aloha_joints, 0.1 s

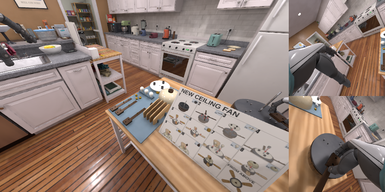R joints 74 78 -56 50 99 -65 -35, 485 -675 166, -6 -1 -100, 100 4 -6, 44, tips 15 15 125, 21 74 125, 4 75 125. L joints 95 67 -31 108 68 -97 31, 505 393 466, 34 1 -94, -94 -5 -34, 96, tips 15 12 123, 21 -106 124, 4 -106 125. Torso joints 258. Base. Head 0 39. Camera 174 0 544, 78 0 -63, 0 -100 0
[1.653, 1.163, -0.537, 1.892, 1.189, -1.693, 0.538, 1.00, 0.015, 0.012, 0.123, 0.021, -0.106, 0.124, 0.004, -0.106, 0.125, 1.298, 1.364, -0.982, 0.880, 1.727, -1.137, -0.617, 0.46, 0.015, 0.015, 0.125, 0.021, 0.074, 0.125, 0.004, 0.075, 0.125, 0.258, 0.000, 0.000, 0.000, 0.000, 0.681]

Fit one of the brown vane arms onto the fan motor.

[1.652, 1.163, -0.537, 1.891, 1.189, -1.693, 0.537, 1.00, 0.015, 0.012, 0.123, 0.021, -0.106, 0.124, 0.004, -0.106, 0.125, 1.285, 1.349, -0.983, 0.859, 1.727, -1.119, -0.632, 0.31, 0.017, 0.039, 0.120, 0.020, 0.059, 0.122, 0.004, 0.066, 0.123, 0.258, 0.000, 0.000, 0.000, -0.001, 0.682]
